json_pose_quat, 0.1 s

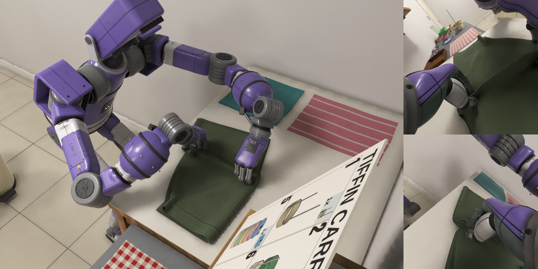R 450 -17 838, 0 0 -100, -4 100 0, 5, tips 15 41 122, 21 60 125, 3 61 124, -13 60 123. L 642 -10 838, 0 0 -100, -4 100 0, 9, tips 15 -35 124, 21 -59 125, 4 -59 125, -13 -60 122. Base. Camera 998 -720 1744, -43 59 -68, 83 56 -3
{"right": {"position": [0.450, -0.017, 0.838], "rotation": [0.001, -0.020, 1.000, 0.001], "gripper": 0.005, "thumb": [0.015, 0.041, 0.122], "index": [0.021, 0.060, 0.125], "middle": [0.003, 0.061, 0.124], "ring": [-0.013, 0.060, 0.123]}, "left": {"position": [0.642, -0.010, 0.838], "rotation": [0.000, 0.020, -1.000, 0.002], "gripper": 0.009, "thumb": [0.015, -0.035, 0.124], "index": [0.021, -0.059, 0.125], "middle": [0.004, -0.059, 0.125], "ring": [-0.013, -0.060, 0.122]}, "base": [0.000, 0.000, 0.000]}

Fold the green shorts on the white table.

{"right": {"position": [0.450, -0.017, 0.835], "rotation": [0.000, -0.020, 1.000, -0.001], "gripper": 0.000, "thumb": [0.019, 0.064, 0.111], "index": [0.020, 0.044, 0.119], "middle": [0.004, 0.055, 0.122], "ring": [-0.013, 0.057, 0.122]}, "left": {"position": [0.643, -0.009, 0.835], "rotation": [0.001, 0.020, -1.000, 0.000], "gripper": 0.022, "thumb": [0.014, -0.026, 0.125], "index": [0.022, -0.064, 0.125], "middle": [0.004, -0.065, 0.126], "ring": [-0.013, -0.063, 0.122]}}
